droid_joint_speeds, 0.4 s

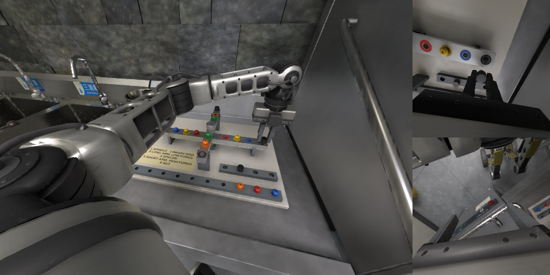R joints 154 75 -101 131 -41 116 -114, 210 -280 296, 0 0 -100, 0 100 0, 110. L joints 88 27 -79 76 -94 100 76, 527 144 114, -1 0 -100, 47 -88 0, 21. Torso joints 299. Base. Head 40 38. Camera 106 56 414, 60 51 -62, 64 -77 0

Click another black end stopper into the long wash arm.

[0.00, 0.00, 0.00, 0.00, 0.00, 0.00, 0.00, 0.00, 0.00, -0.11, -0.02, -0.35, -0.05, -0.05, -0.24, 1.00, 0.000, 0.000, 0.000, 0.000, 0.00, 0.00]
